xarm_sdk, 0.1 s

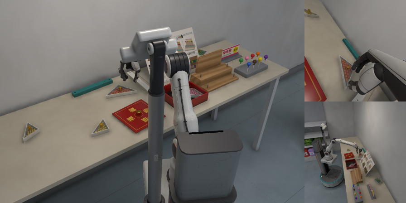R 717 216 115, 0 0 -100, 50 86 0, 42, tips 21 35 177, 34 98 178, 9 98 178, -14 57 94, -30 55 85. Base. Camera -815 257 1045, 81 -9 -58, -11 -99 1
arm.set_servo_cartesian([717.5, 215.6, 115.4, 179.9, -0.2, 149.7])
arm.set_gripper_position(264)
arm.move_thumb(20.9, 34.8, 176.7)
arm.move_index(34.2, 98.5, 178.4)
arm.move_middle(9.3, 98.3, 178.1)
arm.move_ring(-14.1, 57.1, 93.9)
arm.move_little(-30.0, 55.2, 84.7)
base.move(0.0, 0.0, 0.0)

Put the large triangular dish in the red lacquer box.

arm.set_servo_cartesian([725.0, 262.7, 104.2, 179.4, 0.1, 149.7])
arm.set_gripper_position(261)
arm.move_thumb(21.1, 34.9, 176.7)
arm.move_ring(-14.2, 57.2, 93.8)
arm.move_little(-29.6, 55.2, 84.8)
base.move(0.0, -0.1, 0.0)
